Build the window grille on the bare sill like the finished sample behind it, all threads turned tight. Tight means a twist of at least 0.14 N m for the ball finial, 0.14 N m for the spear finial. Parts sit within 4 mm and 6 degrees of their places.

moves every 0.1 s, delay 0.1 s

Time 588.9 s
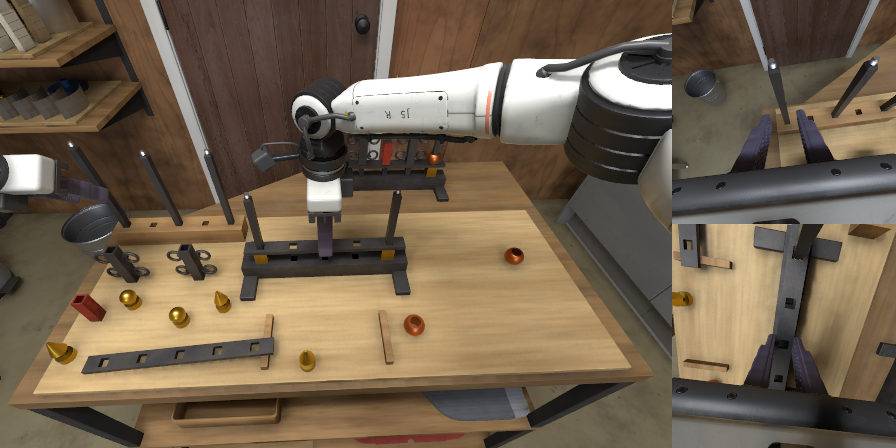C546 R494614344499600500495500600026e556528305 L388593357497577564600500505039e364538243 E497546

L500525520
L499521518
L499516514e506502515
L500511509
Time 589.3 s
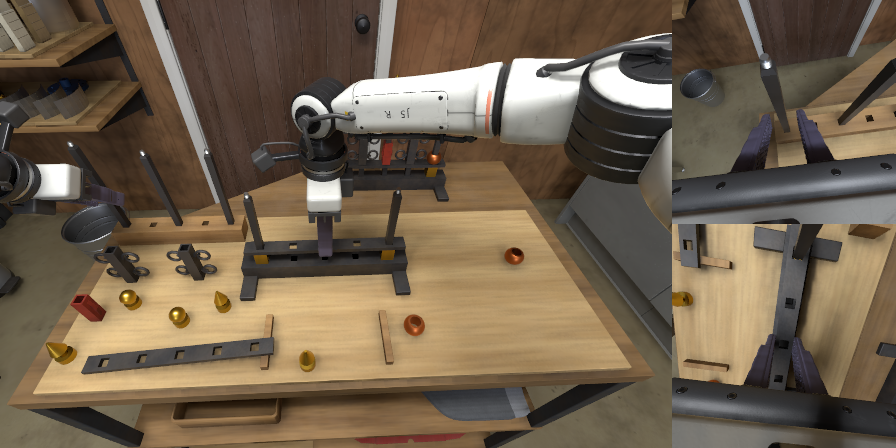C546 R493614344499600500495500600026e556528305 L387604365497577564600500504039e368540252 E497546

L500505505
hold
hold
R500499500500500500512 L500499499500500500461
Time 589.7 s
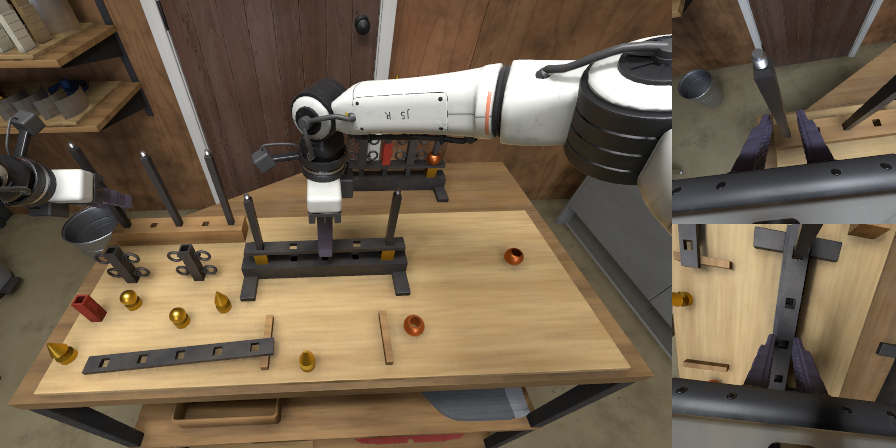C546 R494614344499600500495500600026e556528305 L387607367497577564600500504039e368541253 E497546

hold
hold
hold
hold
hold
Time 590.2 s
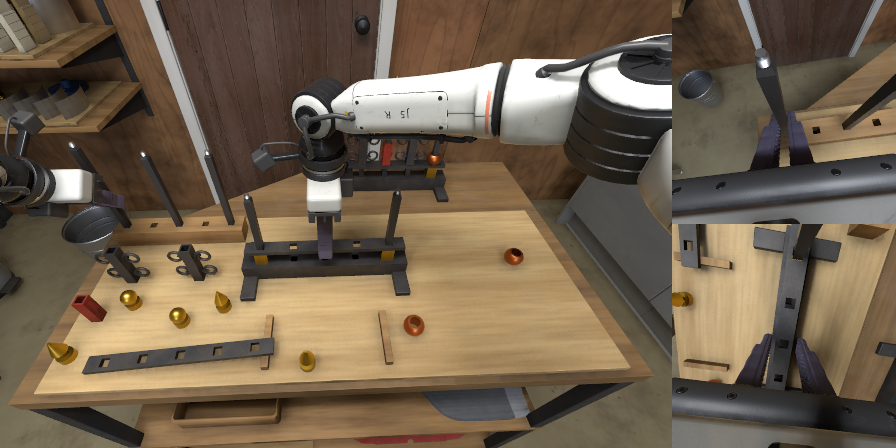C546 R493614344499600500495500600038e556528305 L387606367497577564600500504012e368541253 E497546

L500498500
L500486500
L500472501
L500467500
L501471500
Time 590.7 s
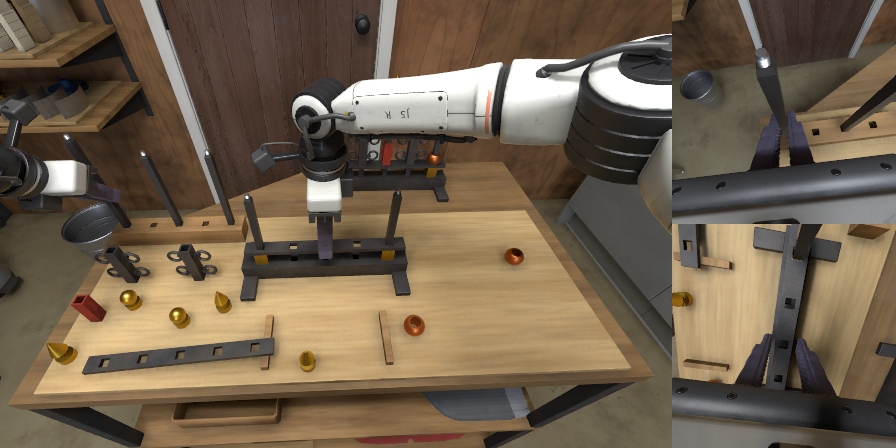C546 R494614344499600500495500600038e556528305 L387601367497577564600500505012e368539253 E497546

L500483500
hold
hold
hold
